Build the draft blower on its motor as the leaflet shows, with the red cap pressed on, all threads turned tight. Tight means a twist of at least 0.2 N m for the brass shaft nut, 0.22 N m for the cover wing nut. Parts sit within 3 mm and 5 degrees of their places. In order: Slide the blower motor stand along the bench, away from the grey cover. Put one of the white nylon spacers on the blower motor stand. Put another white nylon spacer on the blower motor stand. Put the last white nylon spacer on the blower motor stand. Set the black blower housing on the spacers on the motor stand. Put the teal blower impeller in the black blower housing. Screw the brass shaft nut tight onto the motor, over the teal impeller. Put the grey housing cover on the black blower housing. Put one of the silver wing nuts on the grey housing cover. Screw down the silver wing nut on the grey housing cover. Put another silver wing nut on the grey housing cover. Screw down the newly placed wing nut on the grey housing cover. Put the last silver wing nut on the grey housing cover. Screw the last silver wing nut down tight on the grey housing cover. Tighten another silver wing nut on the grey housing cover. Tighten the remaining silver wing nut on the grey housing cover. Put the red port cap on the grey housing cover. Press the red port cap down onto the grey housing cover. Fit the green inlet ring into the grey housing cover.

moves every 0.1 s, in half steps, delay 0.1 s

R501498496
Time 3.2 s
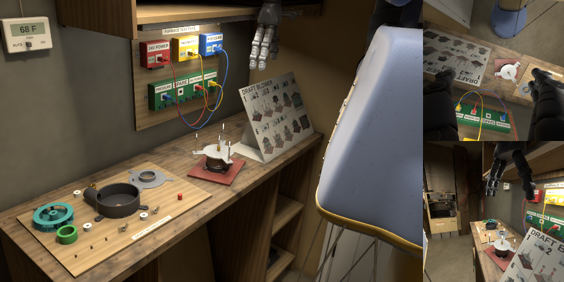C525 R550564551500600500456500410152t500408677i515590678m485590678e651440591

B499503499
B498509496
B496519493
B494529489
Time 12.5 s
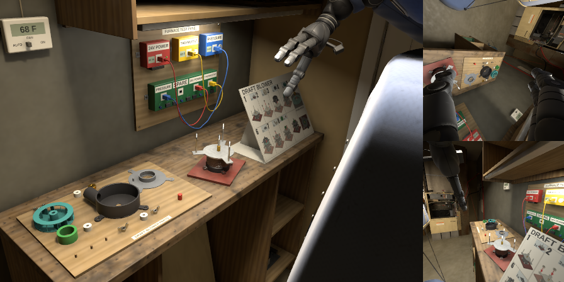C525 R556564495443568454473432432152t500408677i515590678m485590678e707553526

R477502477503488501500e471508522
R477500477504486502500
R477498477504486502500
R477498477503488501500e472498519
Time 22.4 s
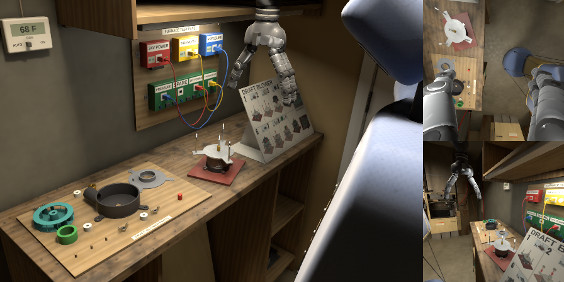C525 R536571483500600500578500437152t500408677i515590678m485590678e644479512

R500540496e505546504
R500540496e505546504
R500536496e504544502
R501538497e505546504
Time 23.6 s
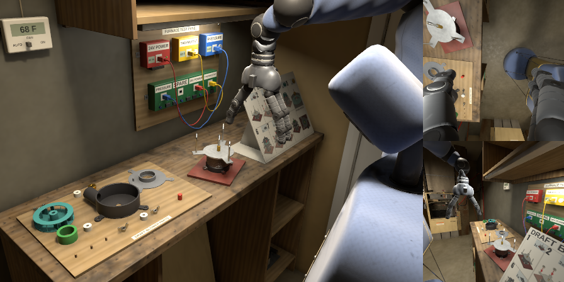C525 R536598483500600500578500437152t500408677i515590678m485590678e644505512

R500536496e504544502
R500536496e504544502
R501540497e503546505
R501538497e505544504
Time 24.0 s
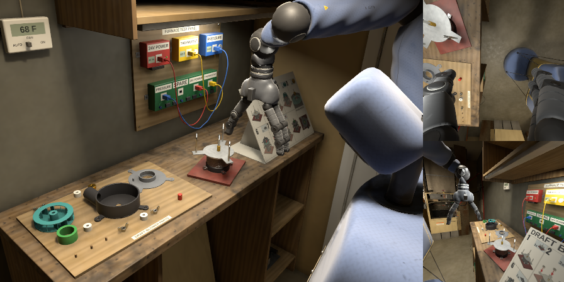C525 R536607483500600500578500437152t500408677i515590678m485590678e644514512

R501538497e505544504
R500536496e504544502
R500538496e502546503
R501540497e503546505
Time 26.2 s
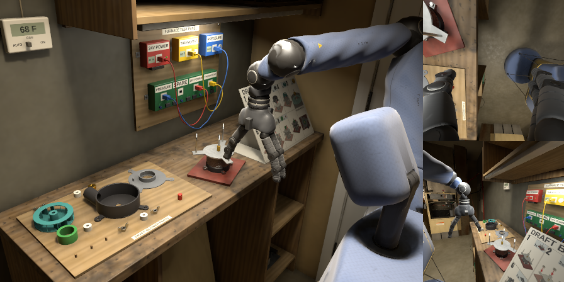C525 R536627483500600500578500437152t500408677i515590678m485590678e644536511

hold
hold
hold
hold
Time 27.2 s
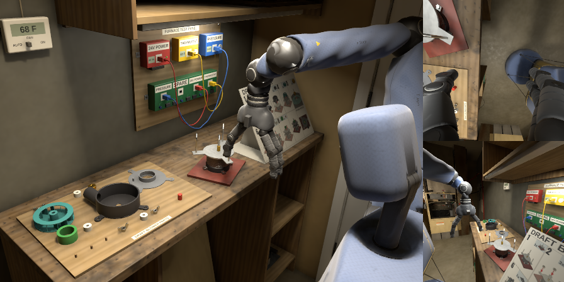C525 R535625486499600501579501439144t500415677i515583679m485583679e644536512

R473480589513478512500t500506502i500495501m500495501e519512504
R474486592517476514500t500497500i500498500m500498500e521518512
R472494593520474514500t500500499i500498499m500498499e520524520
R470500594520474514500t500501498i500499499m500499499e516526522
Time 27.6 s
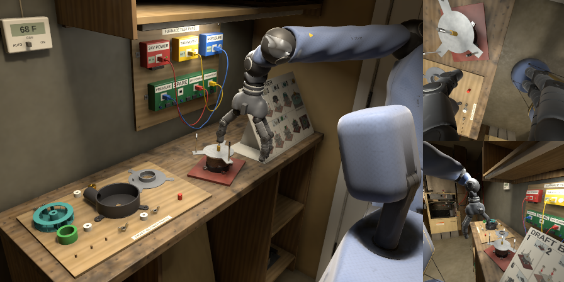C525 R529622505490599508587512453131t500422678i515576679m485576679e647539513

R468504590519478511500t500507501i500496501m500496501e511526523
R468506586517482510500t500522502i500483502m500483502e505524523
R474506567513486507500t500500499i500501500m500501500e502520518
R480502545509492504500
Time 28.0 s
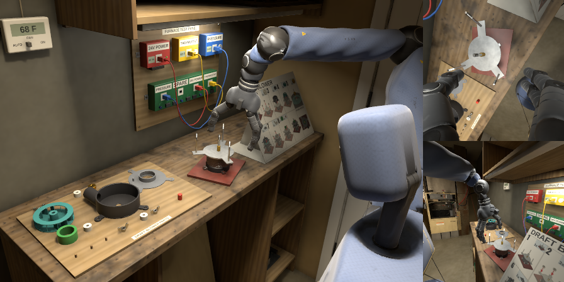C525 R522623526480597516592524470118t500429678i515570679m485570679e648543517

R490498520t500489498i500509498m500509498
hold
R501498496502500501500
hold
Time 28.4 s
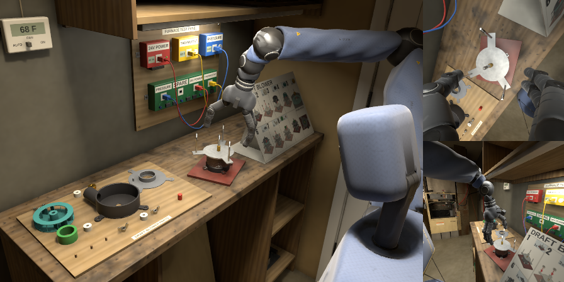C525 R519623532478596519593527475127t500424677i515574678m485574678e648544518

R498500499500500500500
R488502506496500495500
R478506514491500491500
R469512519489500487500
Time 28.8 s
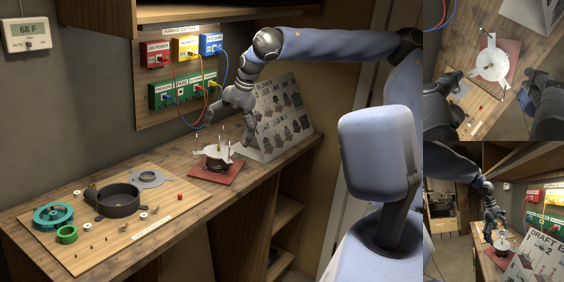C525 R519624533479596518593525475128t500424676i515574678m485574678e646544519

R470520521489500487500
R480530515491500489500
R491542506493500490500e462506512
R497544500493500490500e465506512
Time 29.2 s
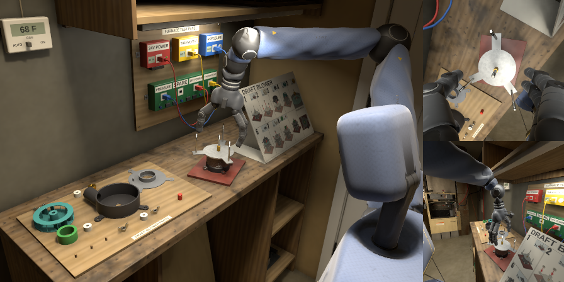C525 R513629537488599510595514473128t500424676i515574678m485574678e633543521

R497538500491500489500
R497534500491500489500
R498536499493500493500
R500536497495500494500
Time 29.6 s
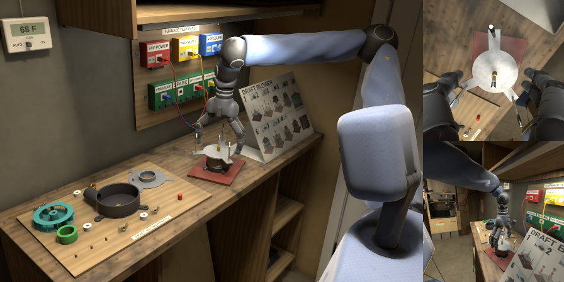C525 R513638538496600503596504472128t500424676i515574678m485574678e625543522

R501530498496500495500
R500516497
hold
hold
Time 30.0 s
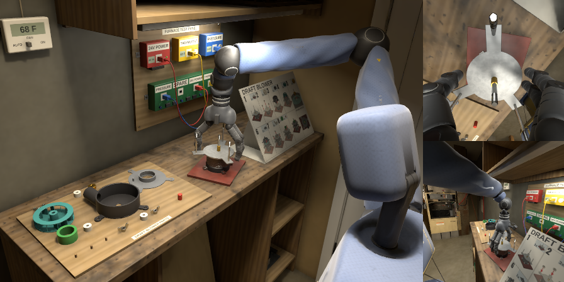C525 R513645538500600500596500472128t500424676i515574678m485574678e622546525

hold
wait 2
R498496499
hold
hold
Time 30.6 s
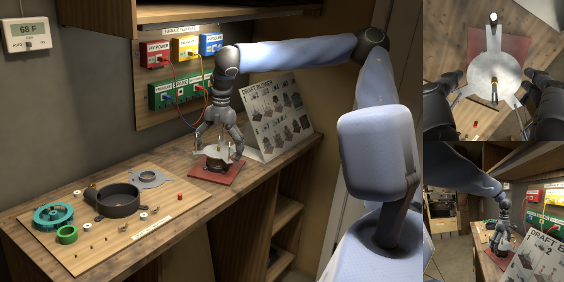C525 R512645538500600500596500472128t500424676i515574678m485574678e622546525

hold
Rt500511500i500491500m500491500
Rt500515500i500487500m500487500
Ri500487500m500487500
Rt500506500i500488500m500488500
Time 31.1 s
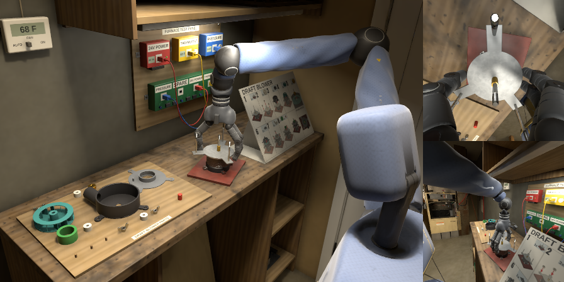C525 R512645538500600500596500472107t500435677i515565678m485565678e622546525

Rt500497500i500499500m500499500
Rt500505502i500489501m500489501
Rt500522500i500478500m500479500
Rt500535497i500468498m500468498
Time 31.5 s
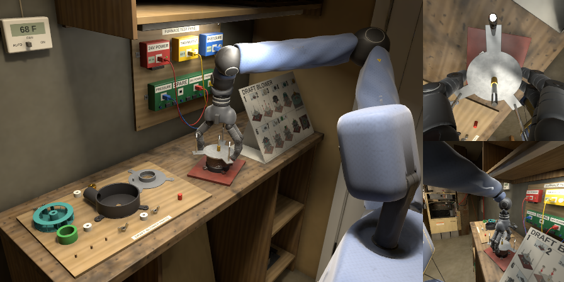C525 R513645538500600500596500472102t500437677i515561678m485561678e622546525

hold
R498496499t500538494i500465496m500465496
hold
hold
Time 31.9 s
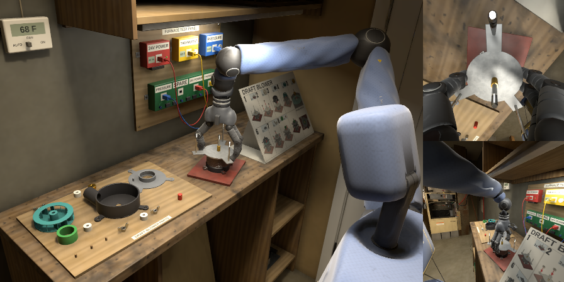C525 R512646538498600501596502472096t500440677i515559678m485558678e623546525

Rt500535495i500467496m500468496
Rt500532497i500470497m500470497
R503490495t500528498i500473498m500473498
R511488488t500525498i500476498m500476498
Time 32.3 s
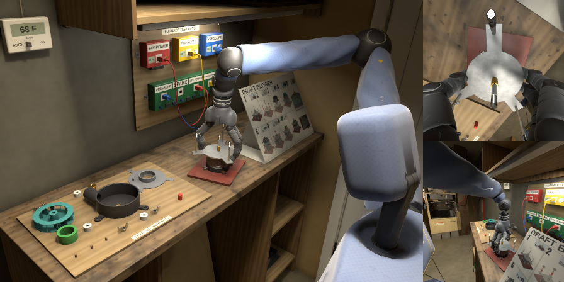C525 R512646538497600501596503472096t500440677i515558678m485558678e624547526

R521488481t500523499i500478499m500479499e504490491
R530488472t500524500i500484499m500485499
R538488464t500522500i500488499m500489499
R542490461t500520501i500495499m500497499
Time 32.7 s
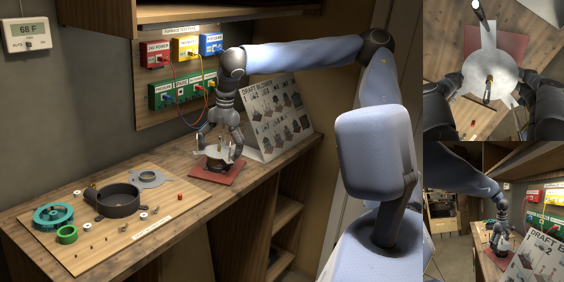C525 R515645535498600501596502472097t500428676i515549678m485546678e627546525

R544492465t500519502i500501500m500503500
R542494469t500518502i500503500m500506500
R536496477t500518503i500505500m500507500
Rt500528503i500507500m500509500
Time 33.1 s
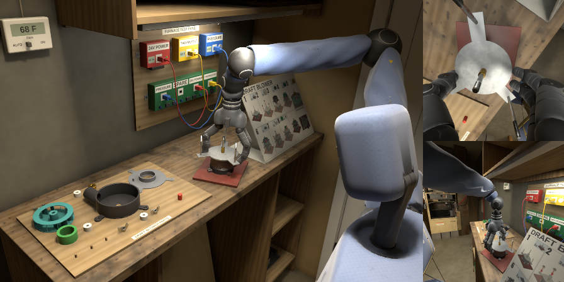C525 R521644530499600501596501472110t500415673i515549678m485548678e632546524

Rt500536504i500506500
R513500492t500542503
Rt500546503
Rt500549501
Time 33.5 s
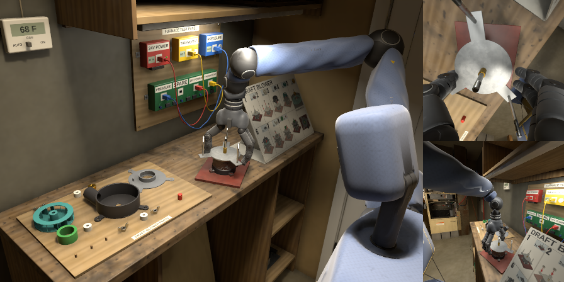C525 R522644529499600500596501472114t500418673i515555678m485555678e634547524

Rt500539503i500512500m500512500
Rt500531505i500518500m500518500
Ri500516500
hold
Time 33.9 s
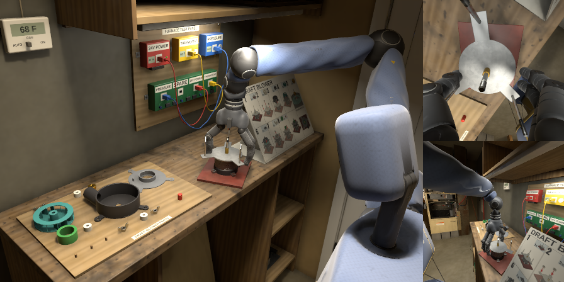C525 R522644529499600501596501472120t500425676i515568679m485568678e634547525

hold
Rt500527503
hold
Rt500524502
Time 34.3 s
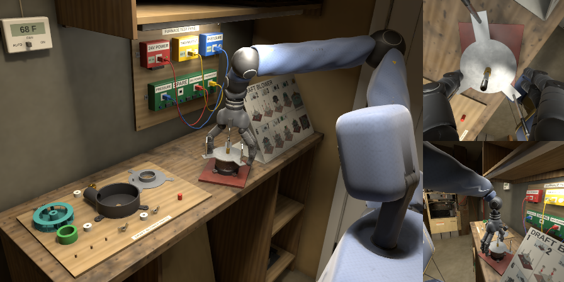C525 R523644529498600501596502473123t500428678i515573678m485573678e634547525

Rt500522502
Rt500521502
R507492497t500520502
R503476500t500518501e489484487
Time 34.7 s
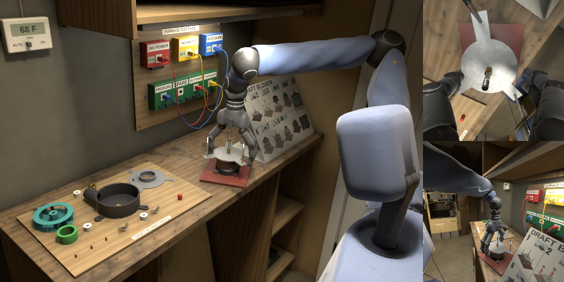C525 R523644529498600501596502473121t500429678i515573678m485573678e635547525

R500456500t500516501
R498436499t500514500
R497428498t500503500
R497424498502502501500t500486498
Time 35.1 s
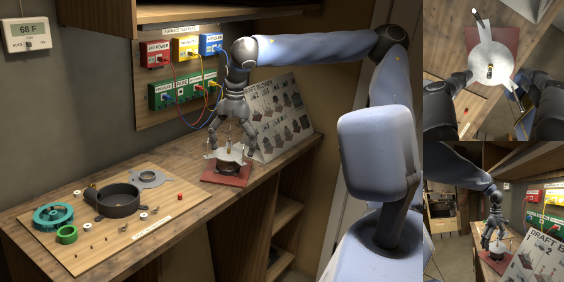C525 R523634529499600500596501472106t500444679i515573678m485573678e633543521

R498428496t500482498e501470471
R501436496502500501500t500485498e501472471
R499456494
R500478497t500497499
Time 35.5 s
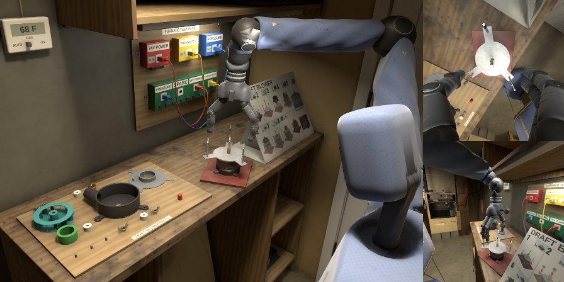C525 R522620529498600501596502472124t500427677i515573678m485573678e633536514

hold
hold
hold
R500514507502498501500
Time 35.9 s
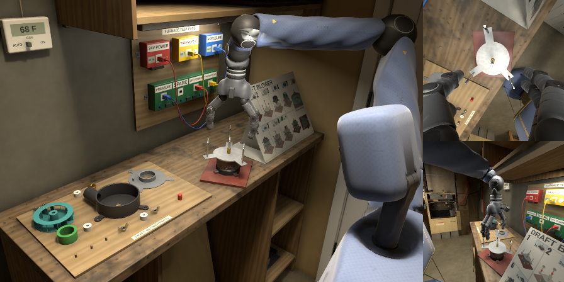C525 R522619529498600501596502472125t500425677i515573678m485573678e633535513

R497534518
R498548523
R497552518501498498500
R499554509500498497500e493522524
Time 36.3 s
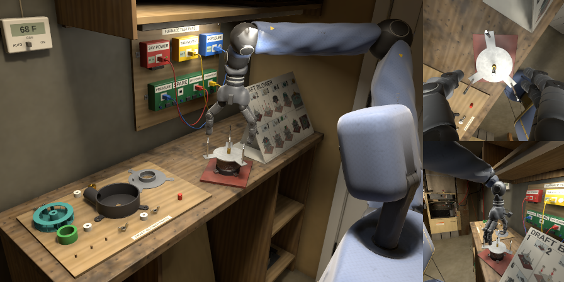C525 R522627533498600501596502473125t500425677i515573678m485573678e633539517

R500554500498498496500e492522521
R501550498498500499500e495524524
R500546497
R501540498
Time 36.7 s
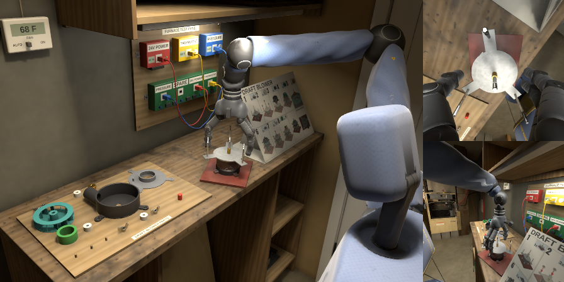C525 R522639534500600500596500474125t500425677i515573678m485573678e631543521

R500534497
R500518497
hold
hold
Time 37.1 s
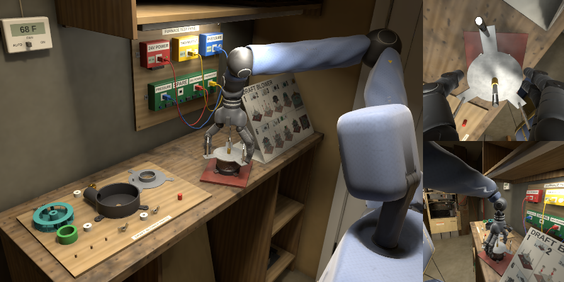C525 R521645534500600500597500474125t500425677i515573678m485573678e631547525

Rt500505500i500497500m500495500
Rt500513500i500489500m500488500
R500498497i500489500m500487500
Ri500489500m500487500
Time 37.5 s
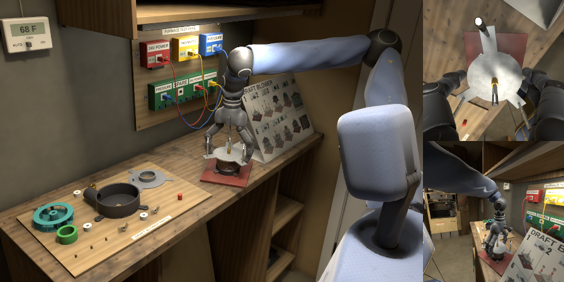C525 R521645534500600500597500474110t500433677i515567678m485566678e631547525

Rt500504500i500489500m500499500
Rt500492500i500501500m500499500
Rt500508501i500491500m500488500
Rt500525499i500478499m500475499
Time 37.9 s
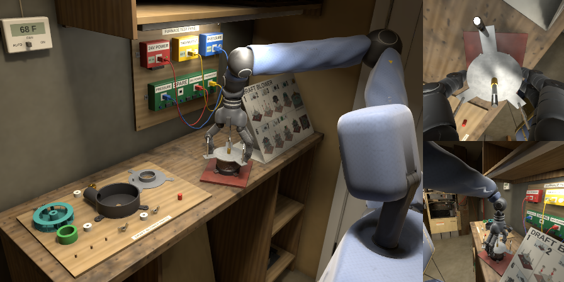C525 R522645534500600500596501474106t500434677i515562678m485563678e631547525

Rt500540496i500467497m500466497
Rm500467497
Rt500541493i500465495m500462495
hold
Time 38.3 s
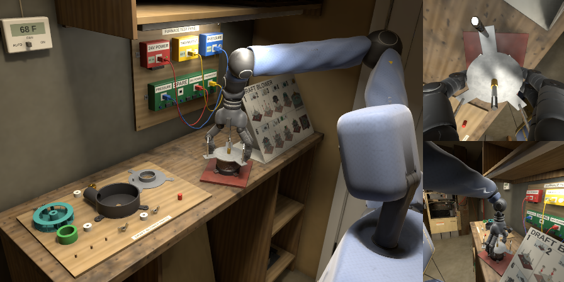C525 R522646534499600501596501473095t500440677i515556678m485558678e632547525

Ri500468496
Rm500465496
hold
hold
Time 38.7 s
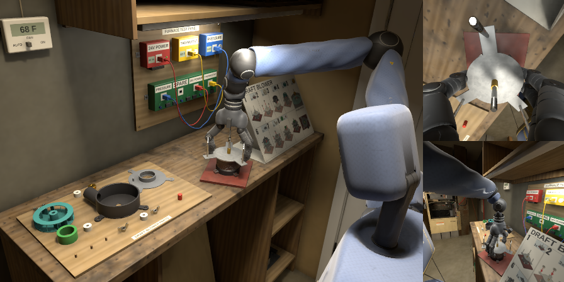C525 R522646534497600501596503473093t500440676i515555678m485557678e633548526

hold
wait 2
R502484494
R506480492
R509480487
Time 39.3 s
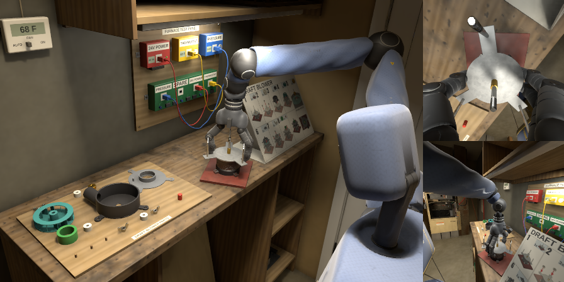C525 R522646534497600501596503473093t500440676i515554678m485556678e634548526

R514480483
R518480481
R520480480
R521480478
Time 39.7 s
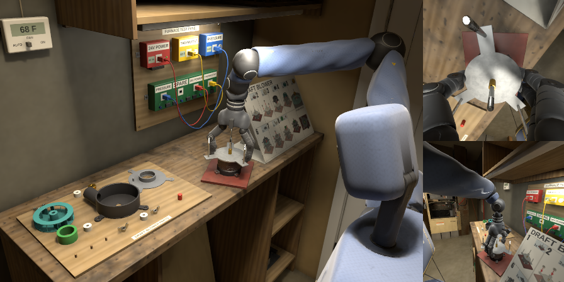C525 R524646533497600501596503473093t500436676i515551678m485552678e636549526

R520480480
R513480485
hold
hold
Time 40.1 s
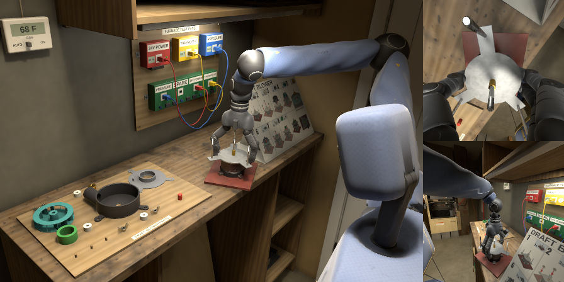C525 R527646531497600501596503472093t500436676i515551678m485553678e639550526

hold
R499482494t500533498i500479497m500477497
R496484495t500511501i500493500m500492500e477484491
R493486495t500499500i500501500m500500501
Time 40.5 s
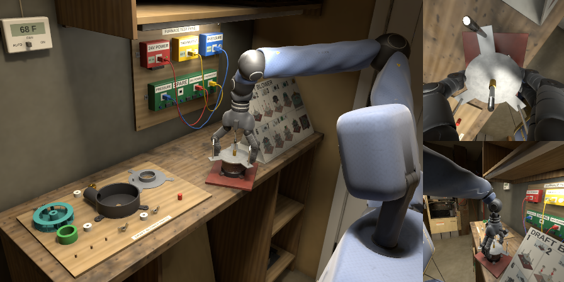C525 R527646531497600501596503473093t500436676i515552678m485553678e639550526

R491488496t500497500i500501500m500501500
Rt500496500i500501500m500501500
Rt500495500i500501500m500500499
Rt500491500i500512500m500510500
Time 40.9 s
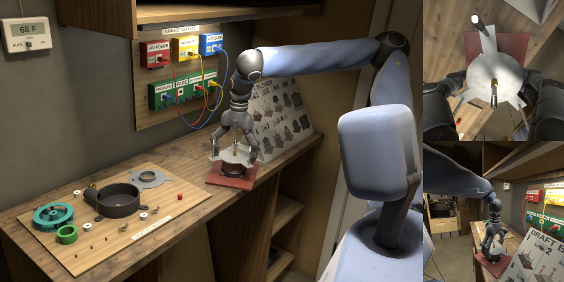C525 R526646531498600501597502474104t500433676i515559679m485560679e638548525

R497490498t500489500i500518499m500516499
R498474496t500494500i500518498m500517499
R501458496t500499500i500508499m500508499
R501442496i500499500m500500499
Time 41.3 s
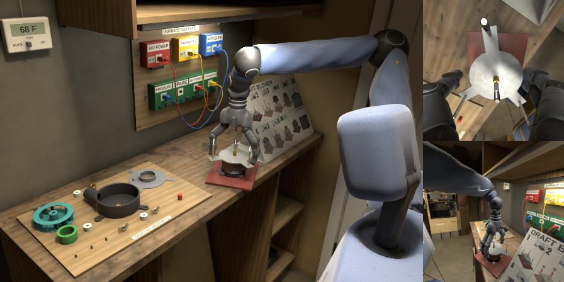C525 R526642530499600500597501474130t500424676i515576678m485576678e636547524

R500432497m500497500e497472473
R500422497e494464467
R500418497e494466467
R501428496e494470471
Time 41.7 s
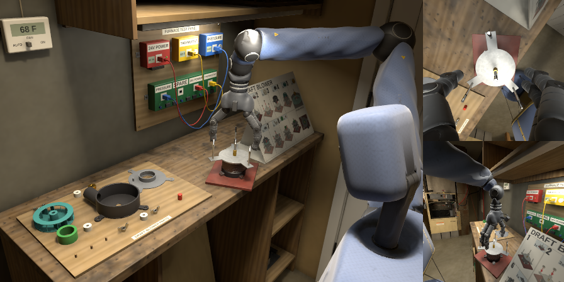C525 R526628530499600500597501474127t500425676i515574678m485574678e636541518

R501444496e493476475
R501466498m500499500
hold
hold
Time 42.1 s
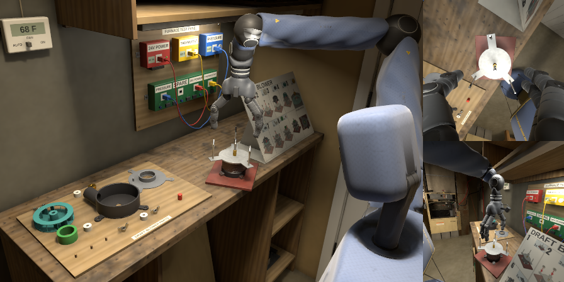C525 R526618530500600500596500474126t500425676i515574678m485574678e635535513

hold
R484494481500504500500t500504500i500496500m500495500
R467492464499510502500t500512500i500488500m500487500
R453494449499518502500i500488500m500487500
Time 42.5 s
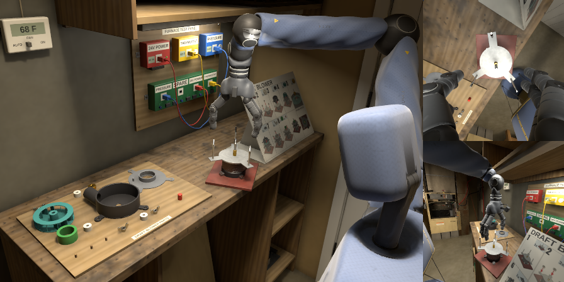C525 R524618528499600500596501472122t500427676i515572678m485571678e634535512

R448496443499522504500t500509500i500488500m500487500e468498504
R444496440498526506500t500505500i500488500m500487500e468500504
R446498442497528505500t500504500i500488500m500487500e467504508
R445504443495530507500t500506500i500488500m500487500e465510514
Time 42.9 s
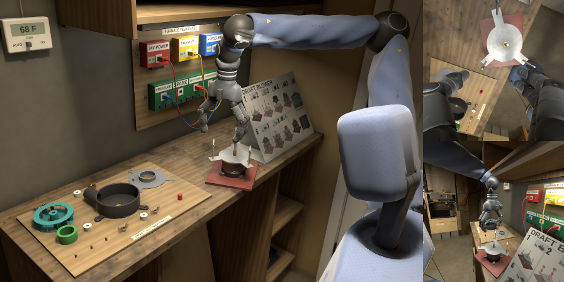C525 R512617517497600500589503455095t500438676i515556678m485554678e627533512

R445508443495532507500t500508500i500488500m500488500e467514518
R448512446495532507500t500509500i500488500m500488500e469516520
R448514446495534507500t500509500i500488500m500488500e468518521
R450518447495536507500t500512500i500488500m500488500e468520521
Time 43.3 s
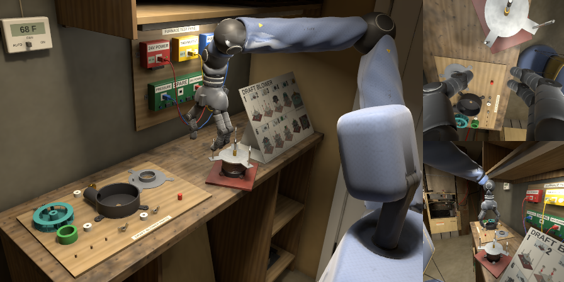C525 R500620505493600499576504435071t500447676i515542678m485540678e618534514

R451520448493536507500t500512500i500488500m500489500e466522523
R453522449493534507500t500512500i500488500m500489500e466522523
R451524448493534507500t500512500i500494500m500496500e465522522
R451526448493536507500t500511500i500495500m500496500
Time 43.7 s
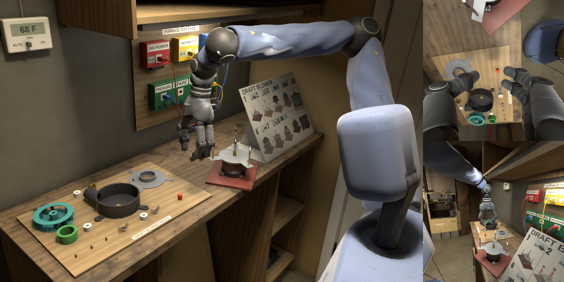C525 R490625494489599497556504417044t500461676i515528678m485526678e610537517

R453526449493536507500t500511500i500496500
R453526449492534504500t500502499i500496499m500497499
R454526447492534504500t500513496i500487496m500487497
R452528446491532506500t500502500i500499500m500500501e457520511
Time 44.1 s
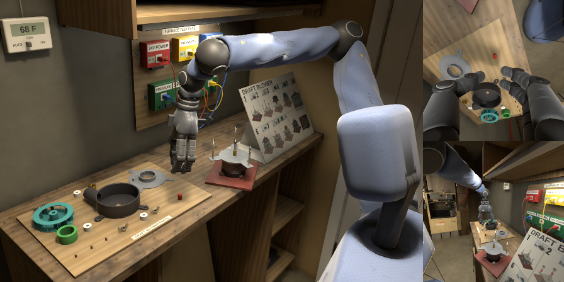C525 R479631483484599496532501405030t500471676i515524678m485524677e600541520

R454530447491530506500t500512497i500492498m500493498
R452530446492530504500t500497503i500506502m500506502
R451530445492530504500t500498502m500504501
R452530443492526504500i500506502e446520503
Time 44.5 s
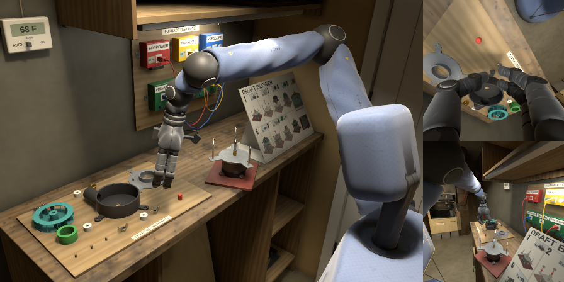C525 R468638472480598494509496401019t500478675i515519677m485520677e588545521

R454530445494522505500e447518499
R459526451495518504500e451516497
R468518462496512502500
R484510478
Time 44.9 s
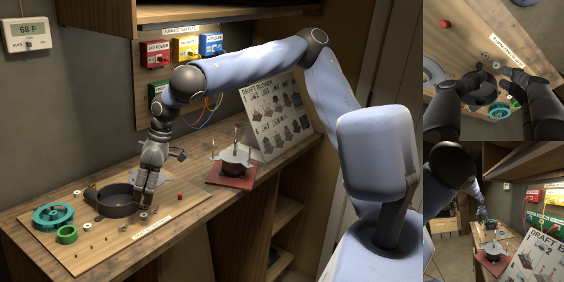C525 R459645462477597494493492401026t500475677i515524678m485523678e576547519

R496500492499502502500
hold
hold
R501514496
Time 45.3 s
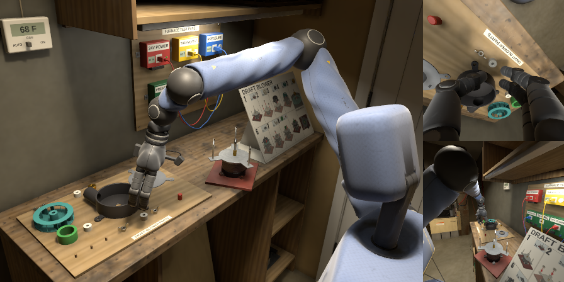C525 R458645460477597493492491401026t500475677i515524678m485523678e574548519

R501528496
R501538496
R502536497
R502532497
